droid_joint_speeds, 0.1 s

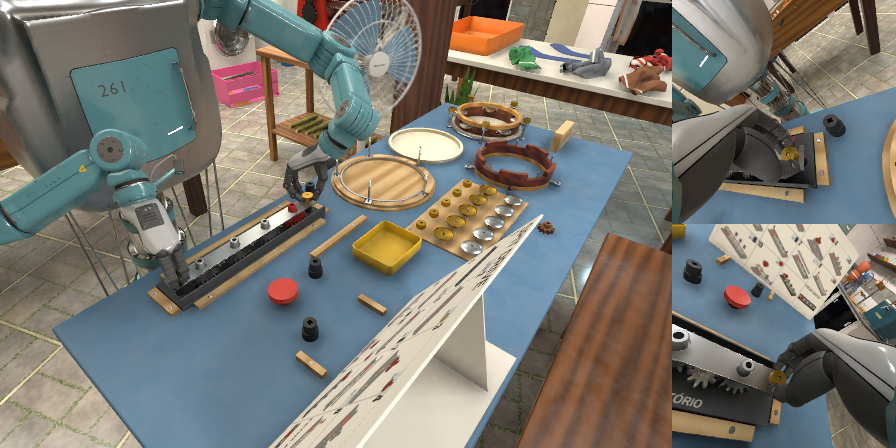R joints 13 22 -52 131 -16 -105 67, 341 -123 55, 0 0 -100, 95 -31 0, 19, tips 16 29 124, 25 63 125, 6 63 125. L joints 53 45 -66 96 97 -94 -104, 345 218 55, 0 0 -100, 86 51 0, 18, tips 14 -29 124, 24 -63 125, 5 -63 125. Torso joints 356. Base. Camera 883 -347 560, -50 62 -60, 77 63 1

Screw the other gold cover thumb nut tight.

[0.24, 0.73, -0.04, 0.26, 0.95, 0.91, -0.70, 0.78, 0.000, -0.019, 0.003, 0.000, 0.013, 0.002, 0.000, 0.020, 0.003, -0.31, 0.41, 0.30, 0.31, 0.16, 0.75, 1.03, 0.79, -0.003, 0.016, 0.003, 0.000, -0.016, 0.002, 0.000, -0.018, 0.003, -0.015, 0.000, 0.000, 0.00]
